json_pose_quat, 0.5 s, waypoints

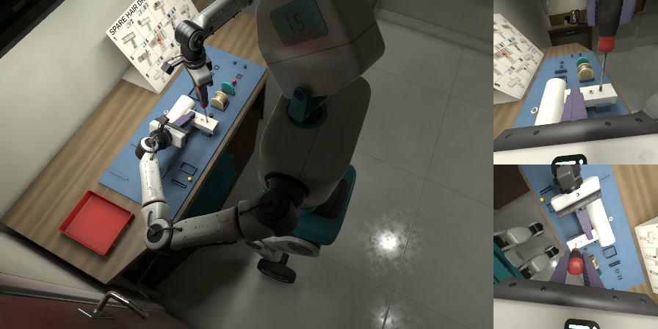R 421 -75 222, 1 0 -100, 79 -62 1, 29. L 484 -74 84, -6 -89 -45, -100 7 0, 0. Base. Camera 21 482 1091, 17 -40 -90, -92 -39 0
{"right": {"position": [0.421, -0.075, 0.222], "rotation": [0.003, 0.899, 0.439, 0.002], "gripper": 0.029}, "left": {"position": [0.484, -0.074, 0.084], "rotation": [0.385, 0.580, -0.621, 0.360], "gripper": 0.000}, "base": [0.000, 0.000, 0.000]}

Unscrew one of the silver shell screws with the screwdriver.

{"right": {"position": [0.418, -0.078, 0.219], "rotation": [-0.001, 0.501, 0.865, 0.002], "gripper": 0.000}, "left": {"position": [0.484, -0.073, 0.081], "rotation": [0.382, 0.581, -0.623, 0.357]}}
